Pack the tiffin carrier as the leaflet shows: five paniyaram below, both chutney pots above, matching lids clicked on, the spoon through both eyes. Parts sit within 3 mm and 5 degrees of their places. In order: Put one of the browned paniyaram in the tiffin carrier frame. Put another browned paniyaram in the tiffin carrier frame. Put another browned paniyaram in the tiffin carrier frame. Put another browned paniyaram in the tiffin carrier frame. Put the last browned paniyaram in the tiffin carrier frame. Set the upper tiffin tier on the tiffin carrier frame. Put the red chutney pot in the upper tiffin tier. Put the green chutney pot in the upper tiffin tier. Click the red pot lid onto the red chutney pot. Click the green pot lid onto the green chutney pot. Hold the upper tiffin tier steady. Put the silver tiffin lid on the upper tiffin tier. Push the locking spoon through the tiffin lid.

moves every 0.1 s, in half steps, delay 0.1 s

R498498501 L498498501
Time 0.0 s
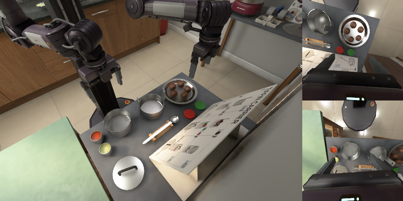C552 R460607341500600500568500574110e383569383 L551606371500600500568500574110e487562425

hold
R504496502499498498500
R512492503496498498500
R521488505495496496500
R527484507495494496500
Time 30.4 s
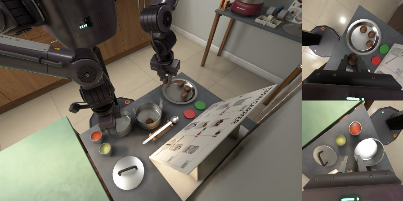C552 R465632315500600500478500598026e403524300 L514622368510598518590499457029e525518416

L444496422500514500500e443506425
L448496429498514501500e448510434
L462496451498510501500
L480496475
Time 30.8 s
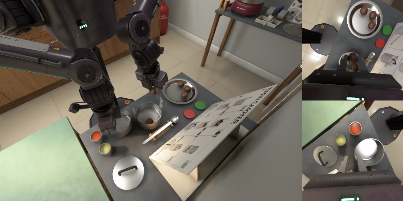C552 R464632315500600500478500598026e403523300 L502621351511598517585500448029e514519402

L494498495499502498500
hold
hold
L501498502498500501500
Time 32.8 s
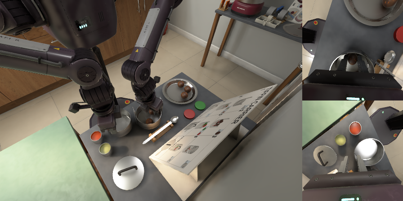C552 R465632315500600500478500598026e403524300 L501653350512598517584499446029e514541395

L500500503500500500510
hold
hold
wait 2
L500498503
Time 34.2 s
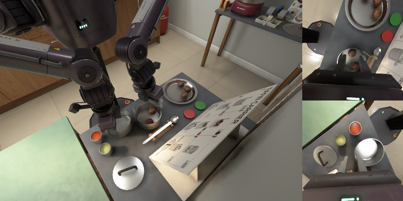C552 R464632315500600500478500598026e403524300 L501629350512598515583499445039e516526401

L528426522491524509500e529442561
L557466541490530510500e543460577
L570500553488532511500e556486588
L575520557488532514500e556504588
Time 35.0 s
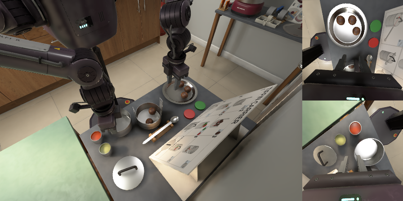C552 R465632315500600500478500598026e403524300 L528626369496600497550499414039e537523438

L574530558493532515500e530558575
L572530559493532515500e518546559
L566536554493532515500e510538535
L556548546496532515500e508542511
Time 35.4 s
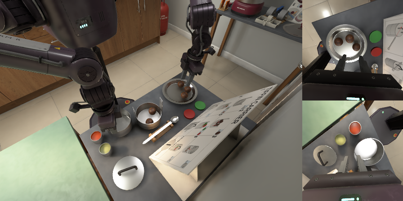C552 R465632316500600500478500598026e403524300 L546635383481598494525499403039e541533452

L536548533497526512500e506542495
L515538517497518507500e503528488
L501522504500510503500e502516486
hold
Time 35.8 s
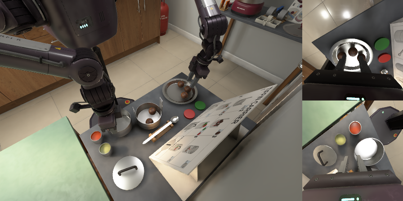C552 R465632316500600500478500598026e403524300 L549643386475597495514499401039e542540452

hold
hold
hold
hold
hold
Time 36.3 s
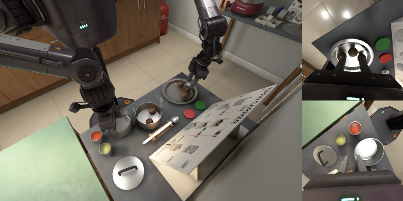C552 R465632316500600500478500598026e403524300 L549643386476597496514499401039e542540452

L496498498
hold
hold
hold
L498510501500500500508
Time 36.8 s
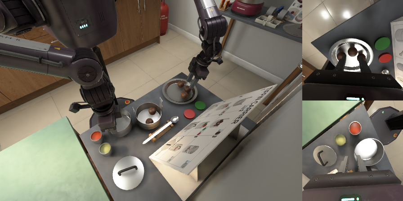C552 R465632316500600500478500598026e403524300 L549643385476597496513499401039e542540451

L498522501
L498534501
L498540501
L498534501
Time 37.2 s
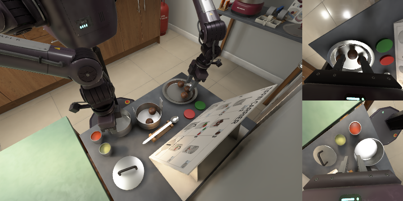C552 R465632316500600500478500598026e403524300 L549649386475597496513499401047e542544449

L498522501
L498510501
hold
hold
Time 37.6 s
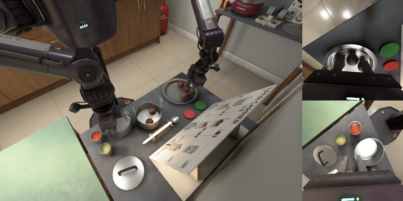C552 R465632316500600500478500598026e403524300 L549653386475597496513499401047e542545448

L497498500499500498481
hold
L498498501
hold
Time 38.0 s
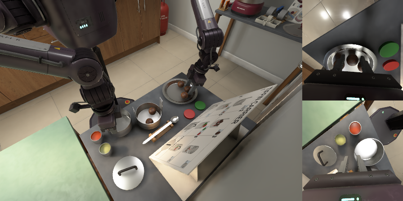C552 R465632316500600500478500598026e403524300 L549653385476597495513499401047e543545449

hold
hold
hold
hold
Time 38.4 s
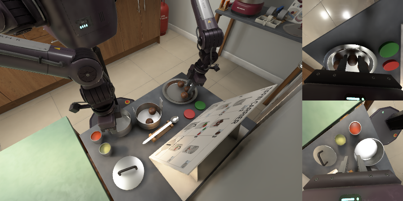C552 R465632316500600500478500598026e403524300 L549653385476597495513499401031e543545449

hold
L498486501
L497468502
L496438501
L492412496
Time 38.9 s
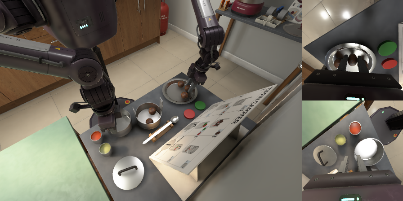C552 R465632316500600500478500598026e403524300 L549649386476597495513499401030e542542451

L481402487e495456504
L465408476501500502500e493454490
L449424463e494466477
L435442451
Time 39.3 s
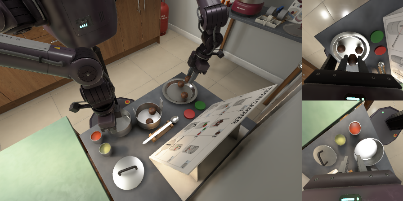C552 R465632316500600500478500598026e403524300 L544628381476597495514498401030e541533452

L425462443
L419480440
L417492439
L417496439
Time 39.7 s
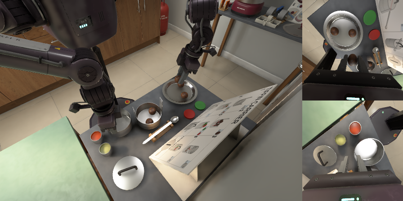C552 R465632316500600500478500598026e403523300 L527621368476597496514499401030e540532441

L418498438e484502430
L418498438e480498431
L418498438
L418498438
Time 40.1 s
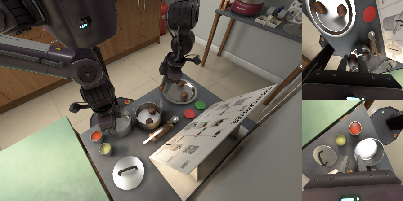C552 R465632316500600500478500598026e403524300 L509621354476597496513499401030e536532426

L419498440
L426498445
L446500463
L470500482
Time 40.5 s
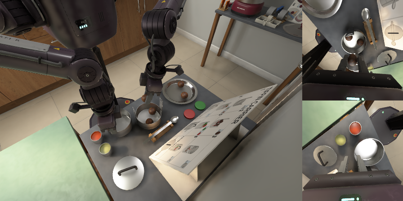C552 R465632315500600500478500598026e403524300 L492621341476597496513499401030e529534413

L489498495
hold
hold
hold
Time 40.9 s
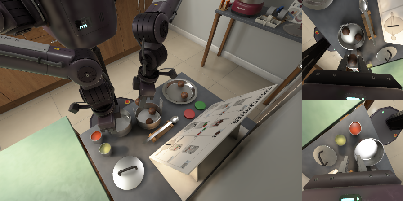C552 R465632316500600500478500598026e403524300 L490621339476597496514499401030e528534411

hold
hold
L501498504
hold
hold
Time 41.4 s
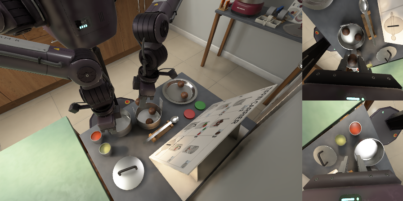C552 R465632315500600500478500598026e403524300 L490621339476597496513499401030e528534412

hold
L501512504
L501530504
L500560503e495526486
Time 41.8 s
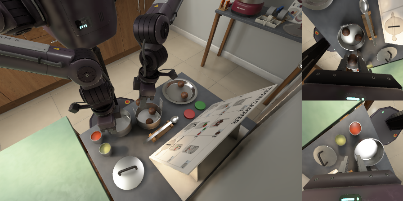C552 R464632315500600500478500598026e403524300 L490624339476597496513499401030e529536411

L501586502
L501592502
L500588503
L497572502
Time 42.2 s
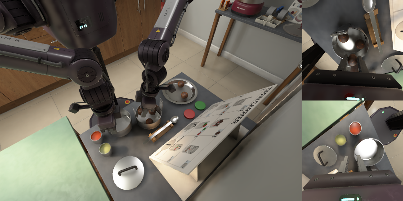C552 R465632315500600500478500598026e403524300 L491644339475597496513499401030e527546408

L494556502
L497534502
L497518502
L498506501
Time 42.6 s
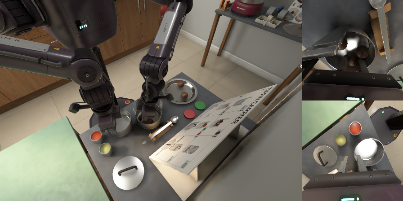C552 R464632315500600500478500598026e403524300 L490653339476597496513499401030e526552406

hold
hold
L500498503500500500509
hold
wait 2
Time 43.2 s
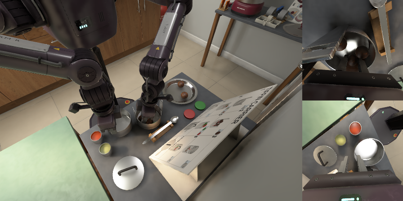C552 R465632315500600500478500598026e403524300 L490653339476597496513499401037e526552406

hold
hold
L501492504
L502480503
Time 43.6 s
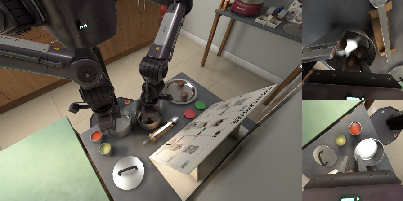C552 R465632315500600500478500598026e403524300 L490653339476597496513499401039e526551406

L502460503499500498500
L502436503499504498500
L506416508501512494500e500444503
L514402512501520487500e493426500
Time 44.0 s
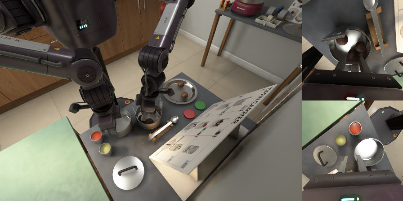C552 R465632315500600500478500598026e403524300 L491637340479598497507499400039e527543408

L528402522502526482500e493422507
L547414535502528482500e499426523
L567440548500528483500
L584468558500528483500
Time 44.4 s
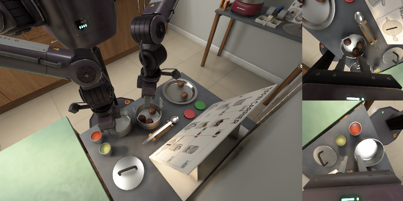C552 R464632315500600500478500598026e403524300 L501621346491600500488499401039e528527414

L590492563497528482500
L590510563497528482500
L589520562497528482500
L588522560495528484500e521492559
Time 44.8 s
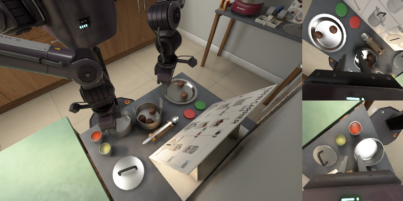C552 R465632316500600500478500598026e403524300 L521623360504600498467500406039e534523428

L588524560493528483500
L587528558493528483500
L572546549493528483500e527540564
L555568535491526484500e530576555
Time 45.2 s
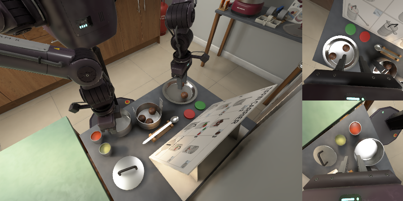C552 R465632316500600500478500598026e403524300 L540630372516598490447500415039e539526443

L532572521492522489500e523580542
L514550509494514492500e511552519
L501524502496508495500
hold
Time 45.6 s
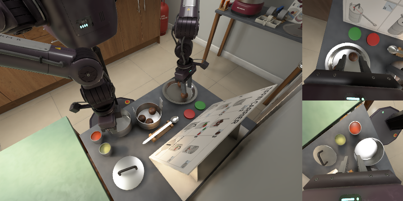C552 R465632316500600500478500598026e403524300 L544642374520597484437500422039e542538449

L496500501499500498500
hold
hold
L498510501500500500508
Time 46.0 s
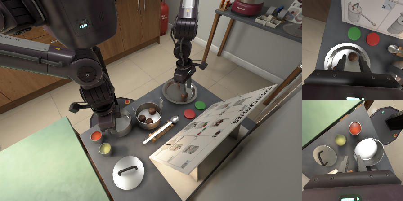C552 R465632316500600500478500598026e403524300 L544642374521596484437500422039e542538449

L498522501
L498534501
L498542501
L498536501
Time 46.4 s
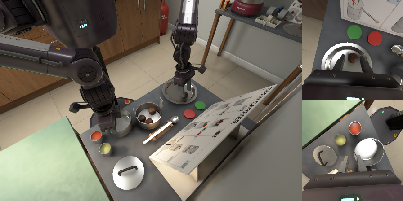C552 R465632316500600500478500598026e403524300 L544650374521597484437501422047e542542447

L498522501
L498508501
hold
hold
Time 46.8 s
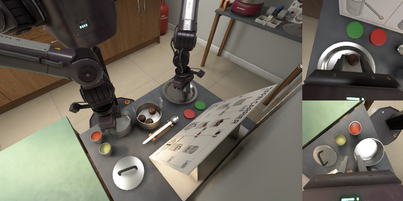C552 R465632316500600500478500598026e403524300 L544653374521596484437500422047e542544446

hold
hold
L497498500
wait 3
L498498501500500500481
hold
hold
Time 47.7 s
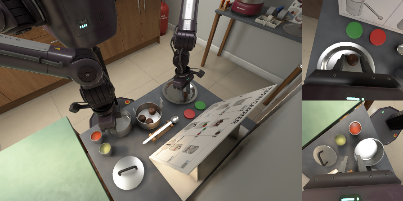C552 R465632316500600500478500598026e403524300 L544653374521596484437500422047e542543446

hold
hold
hold
hold
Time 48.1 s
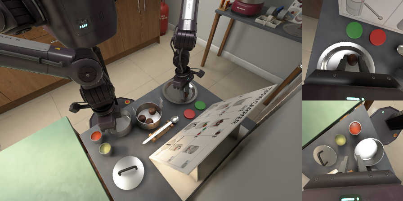C552 R465632316500600500478500598026e403524300 L544653374521596484437500422031e542543446

hold
L498486501
L498468501500498500500
L497438500500492500500
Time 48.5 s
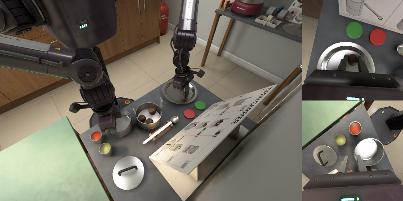C552 R465632316500600500478500598026e403524300 L544650374521596484437500422030e542542447

L493414497500486500500
L481404487500482500500e491452484
L468408476502480499500
L453424462502478499500
